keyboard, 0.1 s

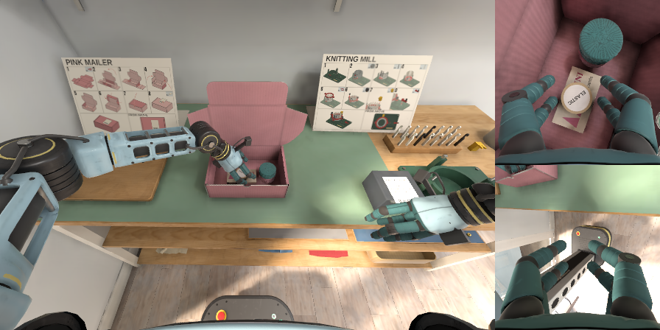R 300 421 159, -53 85 7, 85 53 5, 30, tips 19 -23 131, 19 23 131, -19 23 131, -19 -23 131. L -11 533 407, 47 87 17, 34 0 -94, 63, tips 19 40 131, 19 -40 131, -19 -40 131, -19 40 131. Base. Head 0 51. Camera 1371, 0 78 63, 100 0 0

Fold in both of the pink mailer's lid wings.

R> a9 r9 w22 i2 q6 l1 x3 thumb 0 3 0 index 0 -3 -1 middle 0 -4 -1 ring 0 3 0 L> a3 r19 x1 thumb 0 -3 0 index 0 3 0 middle 0 3 0 ring 0 -2 0
